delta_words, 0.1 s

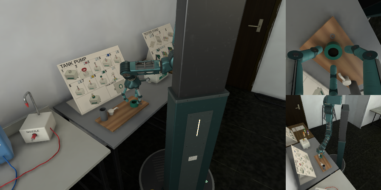R -75 632 933, 0 100 0, -32 0 -95, 63, tips 0 -40 152, 35 20 152, -34 20 152. Base. Camera 692, -2 54 84, 100 3 0

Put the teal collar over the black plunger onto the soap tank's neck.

R down 1 tipaway 0 close 1t500500500i500500500m500500500 B500500500
